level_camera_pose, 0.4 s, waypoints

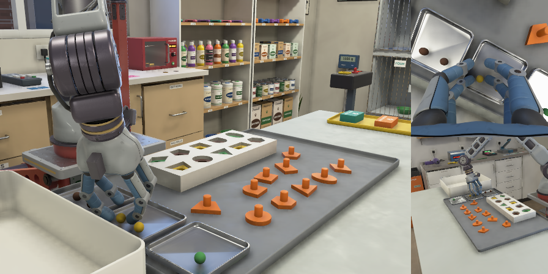R -128 286 602, 8 94 34, 97 0 -22, 17, tips 18 -17 147, 18 17 147, -18 18 146, -18 -18 146. Base. Camera 318, 0 27 96, 100 -1 0
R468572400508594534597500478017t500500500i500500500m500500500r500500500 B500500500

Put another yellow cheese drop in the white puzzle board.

R468572401508594534597499478003t500507500i500493500m500492500r500505500
